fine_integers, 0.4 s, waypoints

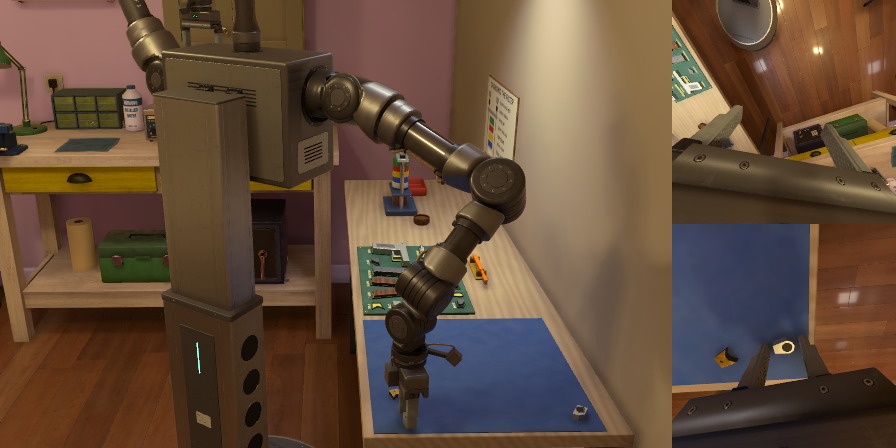R -148 -528 12, 0 0 -100, -74 -67 0, 41. L 366 429 578, 0 0 -100, 0 100 0, 110. Base. Camera -1204 -1049 863, 78 51 -36, 54 -84 0
-14779,-52782,1209,-28727,12708,-68,4146,36563,42904,57785,37,31394,29,11000,0,0,0

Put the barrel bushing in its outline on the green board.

-14770,-52799,1026,-28743,12702,-60,1946,36572,42924,57774,38,31392,28,11000,-2,-5,-2
